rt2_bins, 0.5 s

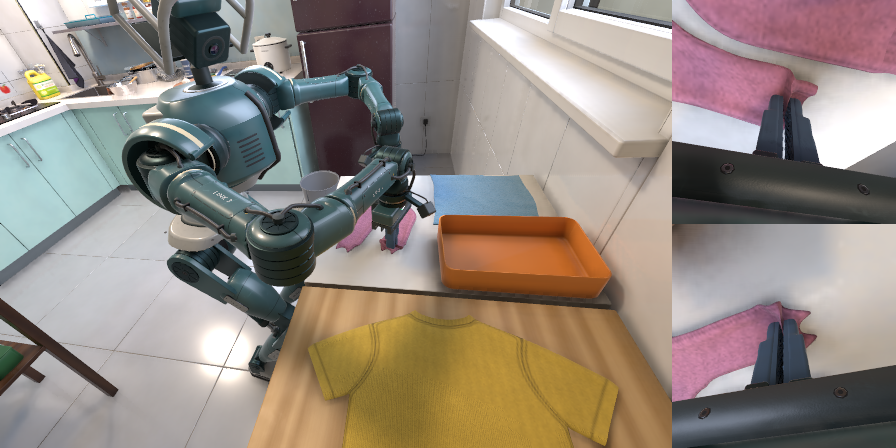R 450 -112 776, -1 0 -100, -37 -93 1, 3. L 428 110 776, -1 1 -100, -56 83 1, 5. Base. Camera 479 -653 1269, -22 75 -62, 97 19 -12

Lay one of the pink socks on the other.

0 101 132 161 128 128 128 243 100 132 160 128 127 130 255 128 128 128
